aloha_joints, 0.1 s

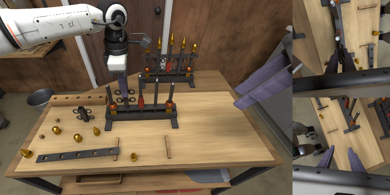R joints 127 75 -99 122 -64 87 -9, 374 -254 292, 17 29 -94, 86 -51 0, 47. L joints 101 15 -98 73 -78 88 -33, 529 57 175, 0 -1 -100, -100 1 0, 19. Torso joints 361. Base. Head -3 46. Camera 151 -4 531, 69 -4 -72, -5 -100 0
[1.756, 0.257, -1.705, 1.269, -1.370, 1.536, -0.579, 0.15, 2.208, 1.310, -1.733, 2.134, -1.123, 1.522, -0.162, 0.37, 0.361, 0.000, 0.000, 0.000, -0.053, 0.801]

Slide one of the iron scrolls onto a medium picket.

[1.739, 0.259, -1.734, 1.280, -1.377, 1.497, -0.576, 0.00, 2.207, 1.311, -1.734, 2.136, -1.125, 1.520, -0.162, 0.37, 0.361, 0.000, 0.000, 0.000, -0.050, 0.801]
